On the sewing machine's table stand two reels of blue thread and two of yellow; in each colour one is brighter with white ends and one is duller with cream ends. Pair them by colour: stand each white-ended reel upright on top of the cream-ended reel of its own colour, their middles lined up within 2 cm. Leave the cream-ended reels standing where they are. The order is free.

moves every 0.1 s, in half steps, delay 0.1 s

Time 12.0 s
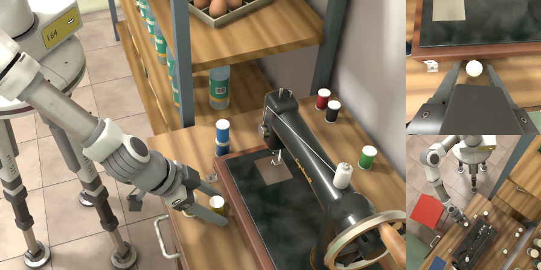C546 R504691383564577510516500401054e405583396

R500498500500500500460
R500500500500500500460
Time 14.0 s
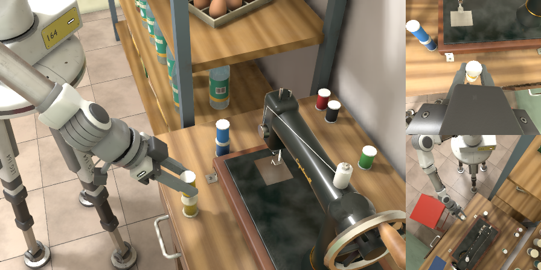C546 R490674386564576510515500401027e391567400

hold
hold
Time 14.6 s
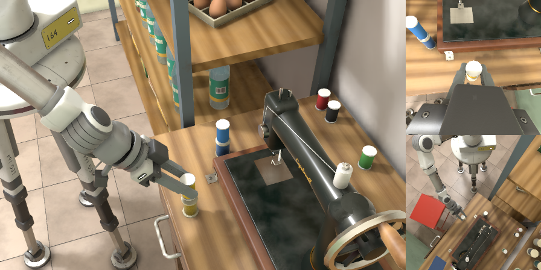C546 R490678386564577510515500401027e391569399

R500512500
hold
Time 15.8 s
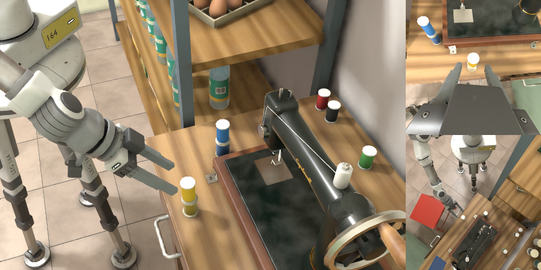C546 R479663384564577509515500401048e380558405

R474454498
R487476499
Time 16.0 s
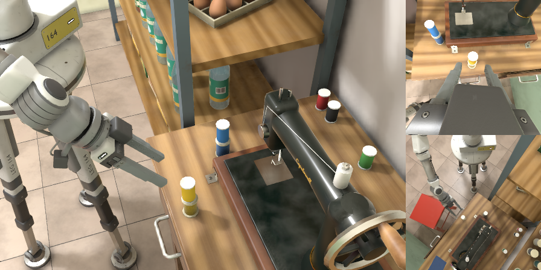C546 R476658384564577509515500401048e378554407

hold
hold
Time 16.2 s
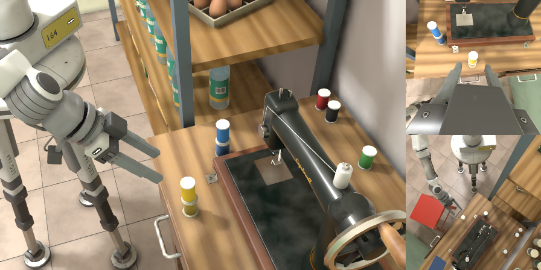C546 R475657384564577509515500401048e377553408

hold
hold
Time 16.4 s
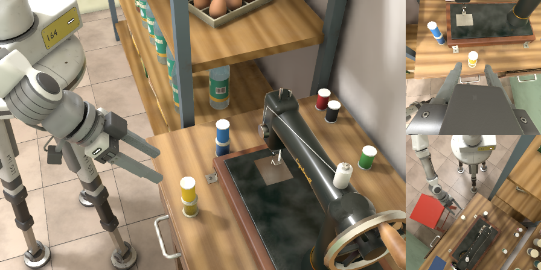C546 R475657384564577510515500401048e377553408

hold
hold
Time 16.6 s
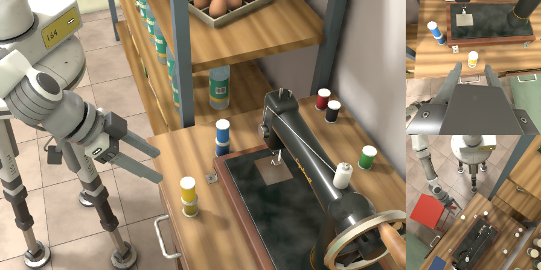C546 R475657384564577510515500401048e377553408

hold
hold
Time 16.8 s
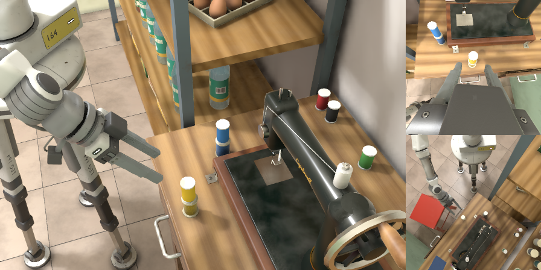C546 R475657384564577510515500401048e377553408

hold
hold
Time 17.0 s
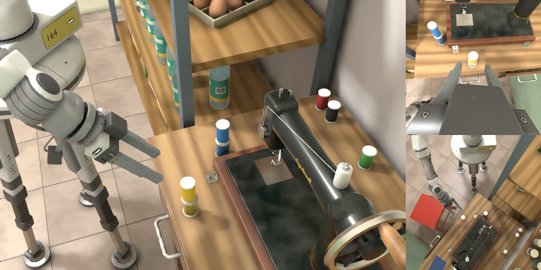C546 R475657384564577510515500401048e377553408

done
